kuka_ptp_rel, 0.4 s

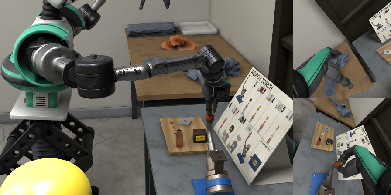R joints 103 63 -97 86 119 -64 -47, 537 -273 249, -2 -2 -100, 44 90 -2, 12, tips 15 33 124, 24 60 125, 6 59 125, -10 40 60, -21 40 54. L joints 65 73 -12 107 78 -105 20, 432 400 464, 0 0 -100, -100 0 0, 96, tips 15 12 123, 21 -106 124, 4 -106 125, -13 -107 122, -28 -104 102. Torso joints 268. Base. Camera 242 -1446 777, 7 92 -38, 100 -9 -2

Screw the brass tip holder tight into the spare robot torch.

R: PTP_REL {A1 9.30, A2 5.00, A3 -9.97, A4 17.41, A5 -33.36, A6 8.17, A7 61.70}
R: GRIP(0.0)
R: SET_thumb({thumb_x -0.1, thumb_y 2.5, thumb_z -1.0})
R: SET_index({index_x -0.1, index_y -1.1, index_z -0.5})
R: SET_middle({middle_x 0.1, middle_y -1.4, middle_z -0.6})
R: SET_ring({ring_x 0.0, ring_y 0.5, ring_z -1.3})
R: SET_little({little_x -0.6, little_y 1.0, little_z -2.8})
L: PTP_REL {A1 -0.35, A2 0.51, A3 -0.11, A4 0.27, A5 0.37, A6 0.50, A7 0.17}
SET_torso({t1 1.2})
